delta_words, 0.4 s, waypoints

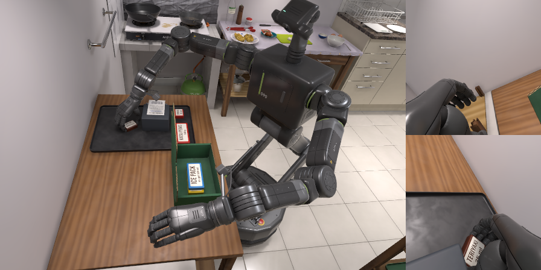R -253 780 875, 0 100 1, -70 0 -72, 52, tips 16 12 125, 21 79 125, 4 79 125, -13 78 122, -28 90 109. L -32 625 315, -47 88 2, 85 44 28, 55, tips 15 -12 124, 21 -82 125, 4 -82 125, -12 -83 122, -27 -84 109. Base. Camera 801, 7 68 73, 100 -10 0

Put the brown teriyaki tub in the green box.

R up 26 close 15t500514499i500492499m500496499r500498500l500500500 L right 0t500501500i500501499m500500500r500500500 B500500500
